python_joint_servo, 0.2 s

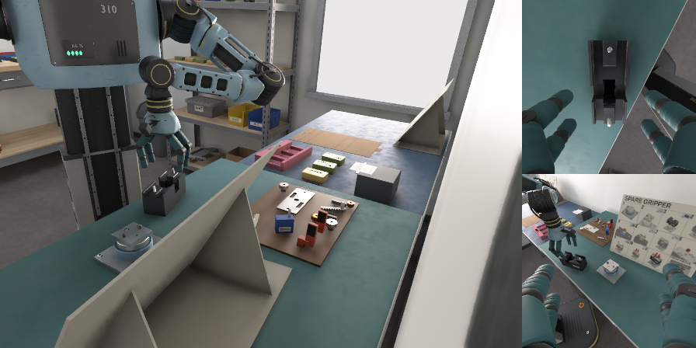R joints -32 50 59 127 -53 90 -137, 325 -302 352, 30 83 -48, 93 -37 -6, 112, tips 19 -66 131, 19 66 131, -19 66 131, -19 -66 131. L joints 45 41 -79 141 -126 103 -43, 244 96 111, 0 1 -100, -71 -70 -1, 76, tips 19 46 131, 19 -46 131, -19 -46 131, -19 46 131. Torso joints 798. Base. Camera 1032 -160 460, -74 52 -42, 56 83 4
right.servo_j([-0.560, 0.878, 1.034, 2.213, -0.931, 1.570, -2.391])
right.gripper.move(0.112)
right.move_thumb(0.019, -0.066, 0.131)
right.move_index(0.019, 0.066, 0.131)
right.move_middle(-0.019, 0.066, 0.131)
right.move_ring(-0.019, -0.066, 0.131)
left.servo_j([0.787, 0.721, -1.373, 2.468, -2.207, 1.796, -0.746])
left.gripper.move(0.076)
left.move_thumb(0.019, 0.046, 0.131)
left.move_index(0.019, -0.046, 0.131)
left.move_middle(-0.019, -0.046, 0.131)
left.move_ring(-0.019, 0.046, 0.131)
torso.move(0.798)
base.move(0.000, 0.000, 0.000)

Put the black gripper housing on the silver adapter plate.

left.servo_j([0.768, 0.733, -1.398, 2.444, -2.246, 1.756, -0.767])
left.move_index(0.019, -0.047, 0.131)
